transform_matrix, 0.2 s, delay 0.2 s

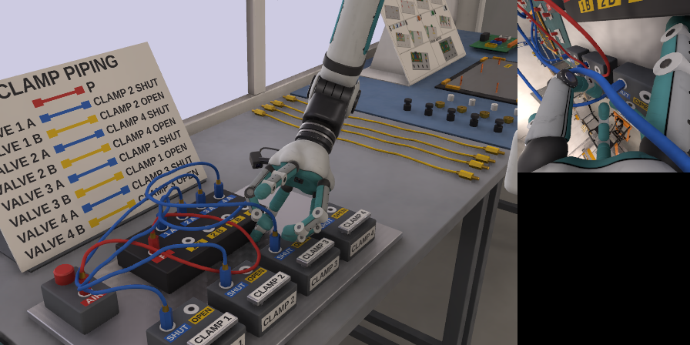R 451 261 87, -14 77 -62, -87 -40 -30, 18, tips 0 -17 132, 109 -34 134, 10 14 133, -10 14 132, -113 -37 129. Base. Camera -1 843 558, 57 -69 -45, -77 -64 -1
matrix: 0.481 -0.865 -0.141 0.451 -0.492 -0.400 0.773 0.261 -0.725 -0.302 -0.618 0.087; gripper: 0.018; thumb: 0.000 -0.017 0.132; index: 0.109 -0.034 0.134; middle: 0.010 0.014 0.133; ring: -0.010 0.014 0.132; little: -0.113 -0.037 0.129
base: 0.000 0.000 0.000

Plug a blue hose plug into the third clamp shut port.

matrix: 0.487 -0.864 -0.125 0.455 -0.494 -0.391 0.777 0.257 -0.720 -0.317 -0.617 0.096; gripper: 0.019; thumb: 0.000 -0.017 0.133; index: 0.121 -0.042 0.119; ring: -0.010 0.013 0.133
